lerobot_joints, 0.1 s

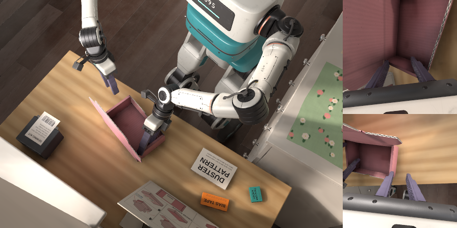R joints 86 36 -90 90 -86 76 -123, 506 -116 117, 2 25 -97, -7 -97 -25, 40. L joints 101 22 -127 102 -125 60 -160, 555 132 57, 54 10 -84, -82 -19 -54, 69. Torso joints 332. Base. Camera 786 477 1338, -28 -27 -92, -73 68 2
{"right_j1.pos": 85.8, "right_j2.pos": 36.4, "right_j3.pos": -89.6, "right_j4.pos": 90.1, "right_j5.pos": -85.7, "right_j6.pos": 75.9, "right_j7.pos": -123.1, "right_grip.pos": 31, "left_j1.pos": 101.0, "left_j2.pos": 22.1, "left_j3.pos": -127.4, "left_j4.pos": 102.5, "left_j5.pos": -124.8, "left_j6.pos": 59.5, "left_j7.pos": -160.1, "left_grip.pos": 54, "t1.pos": 331.7, "forward.pos": 0.0, "left.pos": 0.0, "turn_left.pos": 0.0}

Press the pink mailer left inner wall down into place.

{"right_j1.pos": 85.8, "right_j2.pos": 35.8, "right_j3.pos": -89.6, "right_j4.pos": 89.0, "right_j5.pos": -85.4, "right_j6.pos": 76.1, "right_j7.pos": -123.6, "right_grip.pos": 31, "left_j1.pos": 99.1, "left_j2.pos": 21.9, "left_j3.pos": -127.8, "left_j4.pos": 98.7, "left_j5.pos": -120.3, "left_j6.pos": 56.4, "left_j7.pos": -164.7, "left_grip.pos": 53, "t1.pos": 330.3, "forward.pos": -0.2, "left.pos": 0.0, "turn_left.pos": 0.0}
